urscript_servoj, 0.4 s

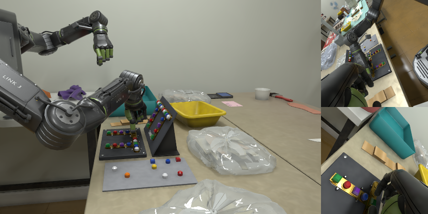R joints 49 8 -58 83 59 -70 -32, 466 95 781, 9 -1 -100, 6 100 0, 10, tips 18 29 106, 18 65 108, 6 44 70, -10 41 62, -21 39 56. L joints 32 82 -12 111 121 -89 -51, 342 338 997, 0 0 -100, -17 99 0, 17, tips 17 -25 106, 17 -70 108, 6 -44 74, -10 -40 66, -21 -39 59. Torso joints 360. Base. Camera 420 -847 1098, 15 96 -23, 99 -15 0
servoj([0.8588, 0.1327, -1.0056, 1.4439, 1.0319, -1.2175, -0.5592]) # right
rq_move(228) # right
set_thumb([0.018, 0.029, 0.106]) # right
set_index([0.018, 0.065, 0.108]) # right
set_middle([0.006, 0.044, 0.070]) # right
set_ring([-0.010, 0.041, 0.062]) # right
set_little([-0.021, 0.039, 0.056]) # right
servoj([0.5565, 1.4374, -0.2088, 1.9357, 2.1094, -1.5523, -0.8904]) # left
rq_move(209) # left
set_thumb([0.017, -0.025, 0.106]) # left
set_index([0.017, -0.070, 0.108]) # left
set_middle([0.006, -0.044, 0.074]) # left
set_ring([-0.010, -0.040, 0.066]) # left
set_little([-0.021, -0.039, 0.059]) # left
set_torso([0.360])
set_base([0.000, 0.000, 0.0000])

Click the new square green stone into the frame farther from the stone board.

servoj([0.8634, 0.1597, -0.9863, 1.4541, 1.0625, -1.2322, -0.5773]) # right
set_thumb([0.018, 0.029, 0.107]) # right
set_middle([0.006, 0.043, 0.074]) # right
set_ring([-0.010, 0.041, 0.066]) # right
set_little([-0.021, 0.039, 0.059]) # right
servoj([0.5554, 1.4384, -0.2084, 1.9353, 2.1101, -1.5516, -0.8916]) # left
set_middle([0.006, -0.043, 0.074]) # left
